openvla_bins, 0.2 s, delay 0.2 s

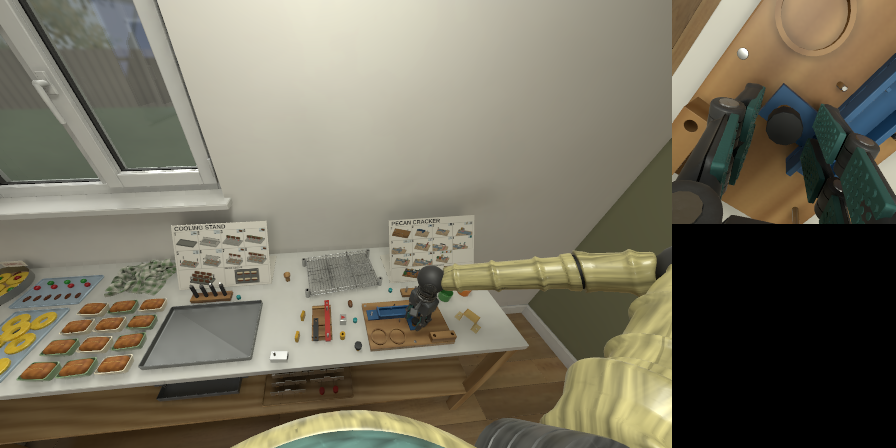R 305 360 850, 0 80 60, -49 -52 70, 41. Base. Camera 868, 0 -80 -60

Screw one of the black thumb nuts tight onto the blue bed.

128 128 128 128 64 81 94 128 128 128
